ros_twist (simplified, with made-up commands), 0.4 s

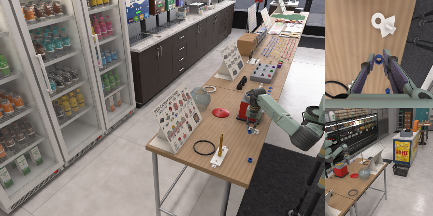R 553 89 74, 0 -1 -100, -100 -4 0, 22. Base. Camera 409 1404 998, 44 -73 -53, -87 -50 -3

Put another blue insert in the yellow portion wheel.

twist: {linear: {x: 0.029, y: -0.135, z: 0.172}, angular: {x: 0.01, y: 0.00, z: 0.08}}
gripper: {position: 0.011}
cmd_vel: {linear: {x: 0.000, y: 0.000}, angular: {z: 0.000}}
